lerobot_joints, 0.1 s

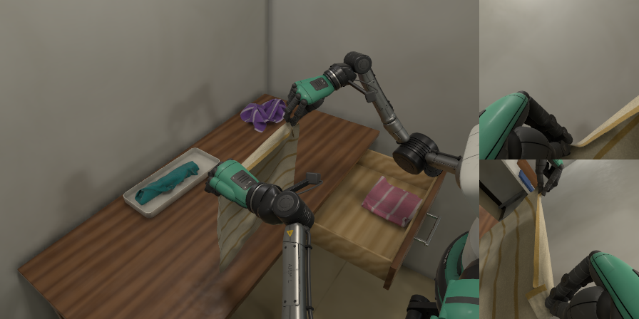R joints 66 31 -11 97 75 -88 -39, 581 -171 1150, 45 20 -87, 29 89 36, 0, tips 13 45 124, 23 46 124, 6 53 127, -10 43 56, -22 42 51. L joints 98 65 -70 124 37 -58 61, 581 163 1164, 64 -11 -76, -75 14 -65, 0, tips 15 -43 125, 23 -51 126, 5 -47 124, -10 -43 56, -22 -42 51. Torso joints 222. Base. Camera 195 616 1708, 46 -63 -62, -83 -56 -4
{"right_j1.pos": 66.1, "right_j2.pos": 31.3, "right_j3.pos": -10.9, "right_j4.pos": 97.2, "right_j5.pos": 75.4, "right_j6.pos": -87.6, "right_j7.pos": -38.8, "right_grip.pos": 0, "right_thumb_x.pos": 13.1, "right_thumb_y.pos": 44.6, "right_thumb_z.pos": 123.9, "right_index_x.pos": 22.7, "right_index_y.pos": 45.7, "right_index_z.pos": 124.0, "right_middle_x.pos": 6.0, "right_middle_y.pos": 52.9, "right_middle_z.pos": 126.5, "right_ring_x.pos": -10.0, "right_ring_y.pos": 42.6, "right_ring_z.pos": 55.6, "right_little_x.pos": -21.8, "right_little_y.pos": 41.5, "right_little_z.pos": 50.6, "left_j1.pos": 98.2, "left_j2.pos": 64.7, "left_j3.pos": -70.0, "left_j4.pos": 124.2, "left_j5.pos": 37.5, "left_j6.pos": -58.1, "left_j7.pos": 61.3, "left_grip.pos": 0, "left_thumb_x.pos": 15.0, "left_thumb_y.pos": -42.9, "left_thumb_z.pos": 124.9, "left_index_x.pos": 23.0, "left_index_y.pos": -51.4, "left_index_z.pos": 126.0, "left_middle_x.pos": 5.5, "left_middle_y.pos": -46.7, "left_middle_z.pos": 124.4, "left_ring_x.pos": -10.0, "left_ring_y.pos": -42.8, "left_ring_z.pos": 55.9, "left_little_x.pos": -21.9, "left_little_y.pos": -41.9, "left_little_z.pos": 51.1, "t1.pos": 222.1, "forward.pos": 0.0, "left.pos": 0.0, "turn_left.pos": 0.0}

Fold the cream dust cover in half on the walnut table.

{"right_j1.pos": 57.6, "right_j2.pos": 33.1, "right_j3.pos": -7.6, "right_j4.pos": 106.5, "right_j5.pos": 73.5, "right_j6.pos": -83.3, "right_j7.pos": -35.9, "right_grip.pos": 0, "right_thumb_x.pos": 18.8, "right_thumb_y.pos": 71.7, "right_thumb_z.pos": 110.3, "right_index_x.pos": 19.6, "right_index_y.pos": 35.8, "right_index_z.pos": 119.3, "right_middle_x.pos": 4.8, "right_middle_y.pos": 37.4, "right_middle_z.pos": 117.8, "right_ring_x.pos": -10.5, "right_ring_y.pos": 42.1, "right_ring_z.pos": 55.7, "right_little_x.pos": -21.4, "right_little_y.pos": 41.5, "right_little_z.pos": 50.6, "left_j1.pos": 96.4, "left_j2.pos": 66.8, "left_j3.pos": -70.2, "left_j4.pos": 127.2, "left_j5.pos": 35.7, "left_j6.pos": -57.9, "left_j7.pos": 63.1, "left_grip.pos": 0, "left_thumb_x.pos": 18.3, "left_thumb_y.pos": -73.0, "left_thumb_z.pos": 110.0, "left_index_x.pos": 19.1, "left_index_y.pos": -34.0, "left_index_z.pos": 118.7, "left_middle_x.pos": 5.0, "left_middle_y.pos": -35.4, "left_middle_z.pos": 116.6, "left_ring_x.pos": -10.0, "left_ring_y.pos": -42.4, "left_ring_z.pos": 55.9, "left_little_x.pos": -21.2, "left_little_y.pos": -41.1, "left_little_z.pos": 51.7, "t1.pos": 222.1, "forward.pos": 0.0, "left.pos": 0.1, "turn_left.pos": 0.0}
